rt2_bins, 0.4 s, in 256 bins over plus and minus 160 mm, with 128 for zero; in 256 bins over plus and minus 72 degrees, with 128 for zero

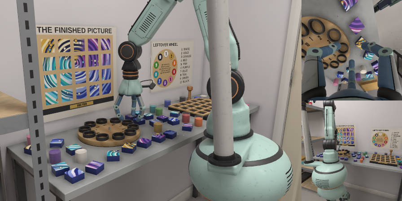R 311 78 973, -1 -1 -100, -39 92 -1, 58, tips 0 -39 146, 31 18 146, -31 18 146. Base. Camera -272 890 1297, 50 -83 -25, -85 -52 2

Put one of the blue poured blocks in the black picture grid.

0 113 154 105 129 128 137 144 128 128 128 128 128 128 128 128 128 128 128 128
